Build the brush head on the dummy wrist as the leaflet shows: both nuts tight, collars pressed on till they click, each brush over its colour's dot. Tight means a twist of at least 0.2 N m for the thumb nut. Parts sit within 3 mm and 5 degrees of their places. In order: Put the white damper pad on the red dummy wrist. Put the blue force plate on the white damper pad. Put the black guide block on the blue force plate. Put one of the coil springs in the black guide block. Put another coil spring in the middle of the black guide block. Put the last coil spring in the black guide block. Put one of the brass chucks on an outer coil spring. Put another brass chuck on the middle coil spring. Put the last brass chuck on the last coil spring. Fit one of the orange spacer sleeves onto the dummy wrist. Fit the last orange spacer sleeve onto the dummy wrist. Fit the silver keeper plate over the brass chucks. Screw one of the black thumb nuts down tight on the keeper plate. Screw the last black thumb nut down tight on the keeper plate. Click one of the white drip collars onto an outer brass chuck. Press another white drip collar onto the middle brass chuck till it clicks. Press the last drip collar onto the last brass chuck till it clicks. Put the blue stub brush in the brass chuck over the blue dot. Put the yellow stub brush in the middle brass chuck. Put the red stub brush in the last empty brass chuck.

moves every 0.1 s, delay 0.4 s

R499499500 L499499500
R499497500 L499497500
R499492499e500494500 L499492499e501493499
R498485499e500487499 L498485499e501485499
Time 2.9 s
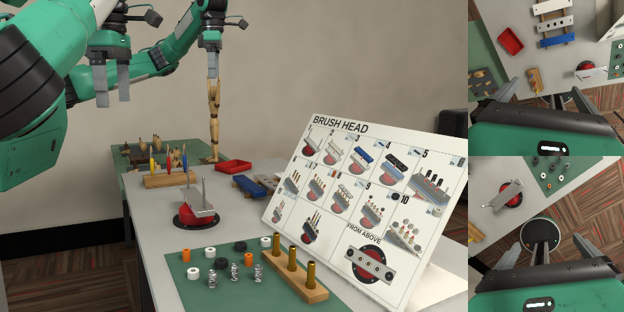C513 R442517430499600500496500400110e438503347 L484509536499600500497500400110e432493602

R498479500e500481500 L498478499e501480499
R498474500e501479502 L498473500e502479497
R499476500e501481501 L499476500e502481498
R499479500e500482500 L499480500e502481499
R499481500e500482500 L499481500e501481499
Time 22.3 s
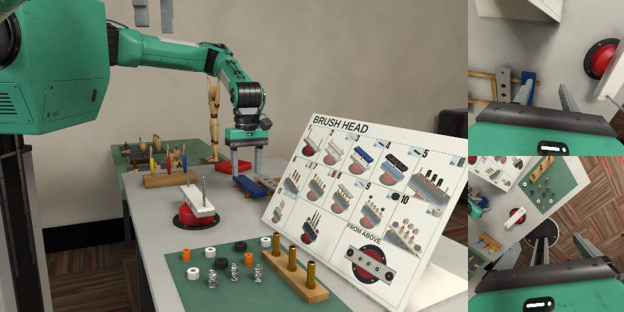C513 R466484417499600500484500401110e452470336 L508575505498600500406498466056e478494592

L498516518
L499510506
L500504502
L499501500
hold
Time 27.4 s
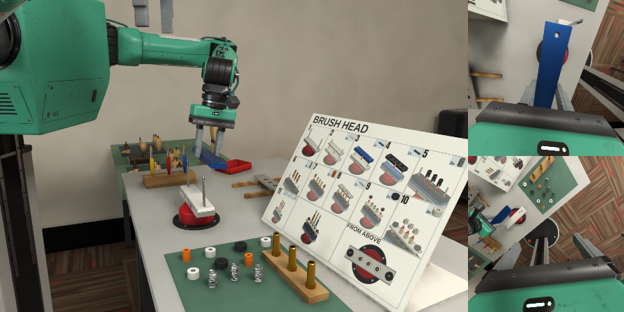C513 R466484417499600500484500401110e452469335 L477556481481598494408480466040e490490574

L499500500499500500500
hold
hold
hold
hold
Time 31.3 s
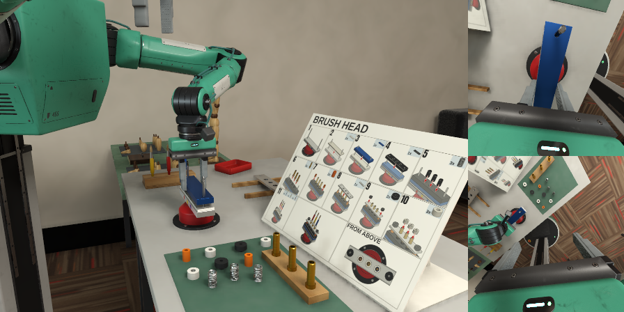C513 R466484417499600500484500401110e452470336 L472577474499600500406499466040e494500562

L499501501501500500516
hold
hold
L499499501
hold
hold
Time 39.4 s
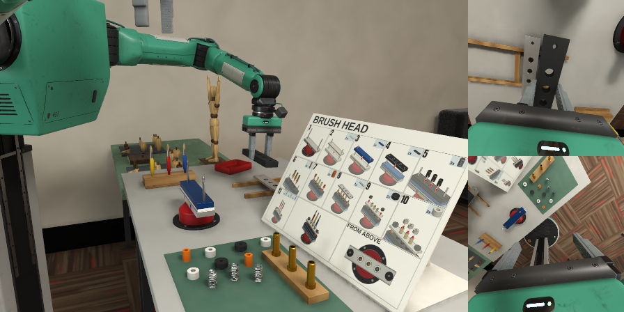C513 R466484417499600500484500401110e452470336 L515570526491600497406490466040e470488601

L468484455498500503500e523498471
L470484453499500504500e525499468
L471485452499500504500e526499463
L472487452499500503500e525498461
L472491452499500502500e524500457
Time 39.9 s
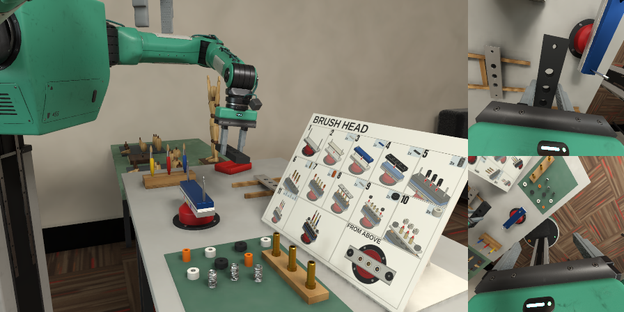C513 R466484417499600500484500401110e452470336 L492560503485599495407484466040e479486592

L474494455498500502500
L481504469498500502500
L490510483
L496509494
L498504498
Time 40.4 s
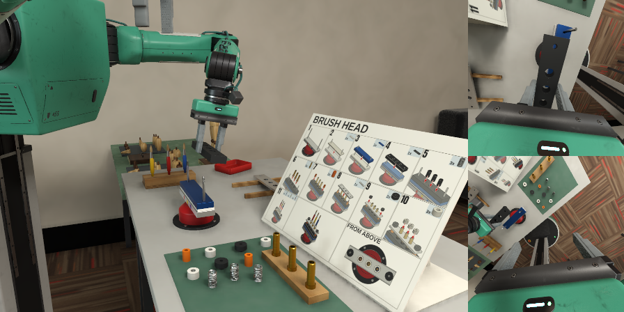C513 R466484417499600500484500401110e452470336 L478554477480598494408479466040e492486570

hold
hold
hold
hold
L499499501500500501500
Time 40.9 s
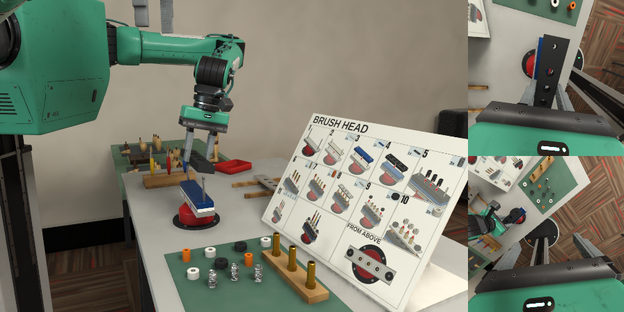C513 R466484417499600500484500401110e452470336 L475558470478597492409477466040e494489566

hold
hold
hold
hold
hold
L499500501
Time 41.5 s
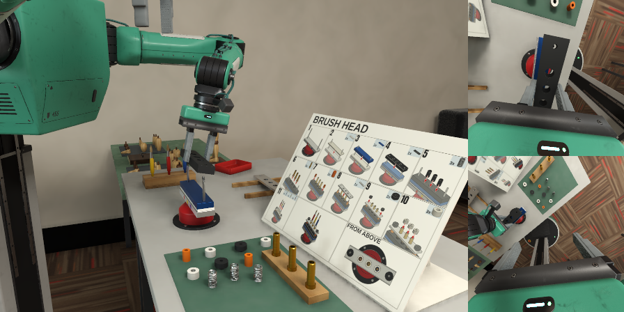C513 R466484417499600500484500401110e452470336 L475558470477597492409476466040e494489566

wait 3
L499502500
L499504501500500499500
L499505501
L499504500
L498502500
L497501500
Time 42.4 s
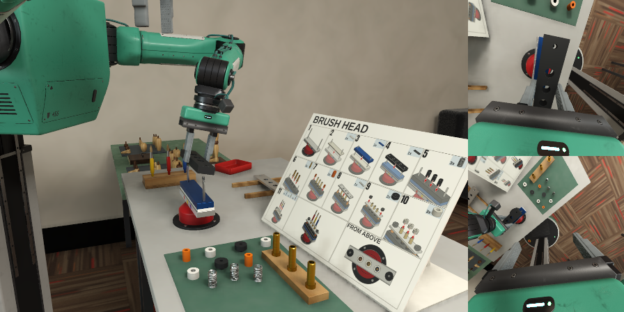C513 R466484417499600500484500401110e452470336 L475559470477597492409476466040e494489566

L496501499
hold
L497501500501500496500
L498500500502501493500
L498500500503501491500
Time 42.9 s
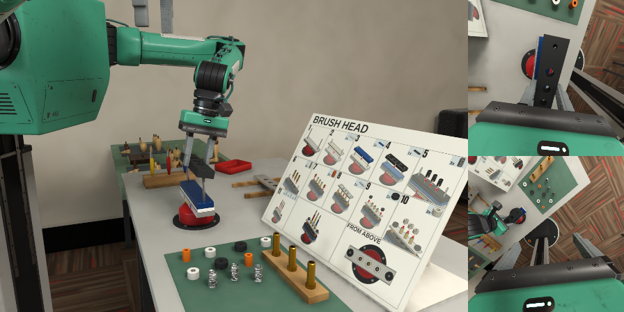C513 R466484417499600500484500401110e452470336 L474560470478597493409477467040e494490565

L499501500504501491500
L499501500503501494500
hold
hold
hold
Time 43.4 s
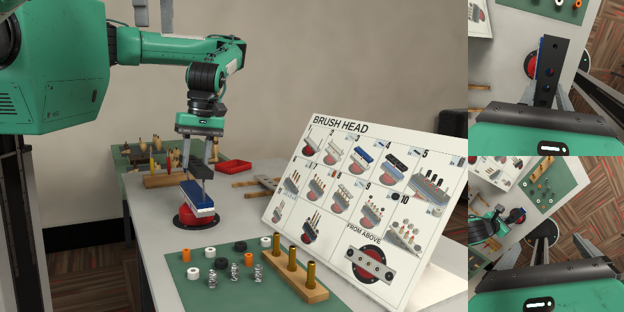C513 R466484417499600500484500401110e452470336 L474561470487599495407486466040e495489563

L498500501501500496500
L499503501502500493500e503494491
L499511500
L499519500501500498500
L499524501
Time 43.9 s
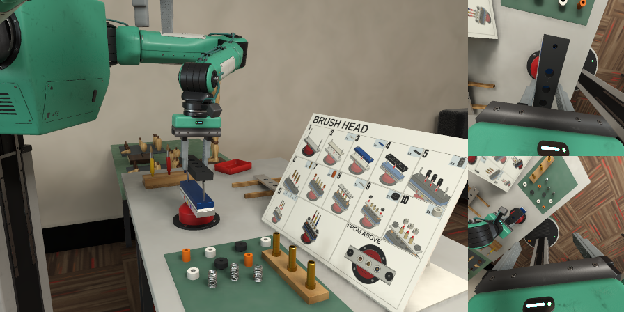C513 R466484417499600500484500401110e452470336 L474562470493600498406493466040e496488560

L499526501
L499522501
L499515501
L499508501
hold
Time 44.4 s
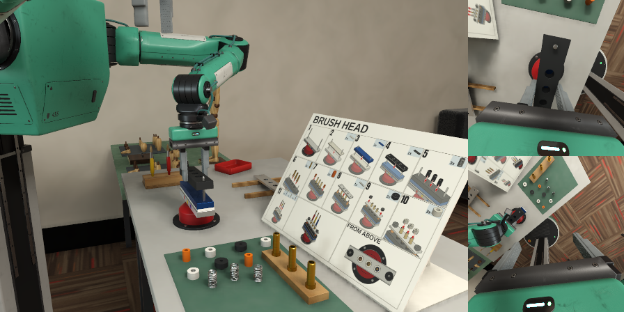C513 R466484417499600500484500401110e452470336 L474570470499600501406500466039e497490556

hold
hold
L499501501498500499516
hold
hold
L499500500499500500500
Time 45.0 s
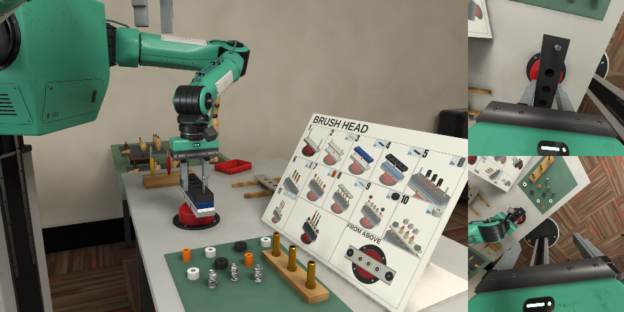C513 R466484417499600500484500401110e452470336 L474575470499600501406499466040e497494556

hold
hold
hold
L499488501
L499476501
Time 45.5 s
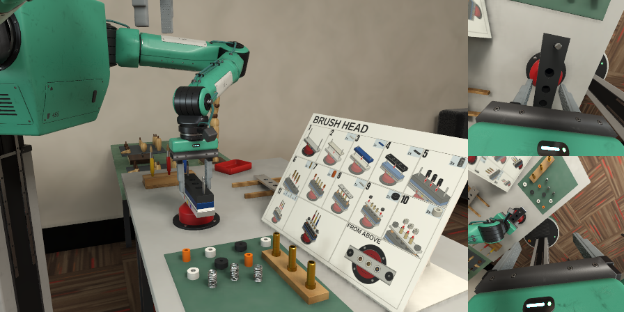C513 R466484417499600500484500401110e452470336 L474575471499600500406499466056e497494556

L499464500
Re500500500 L499457500e501472503
L499453500
L498456501
L498464501
L499474501
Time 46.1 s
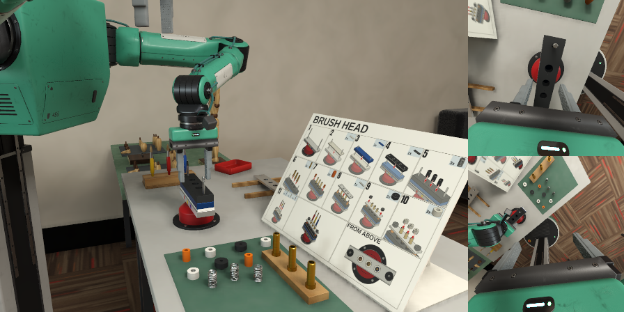C513 R466484417499600500484500401110e452470336 L474564470499600500406499466056e497486558

L499487500
L499496500
hold
hold
hold
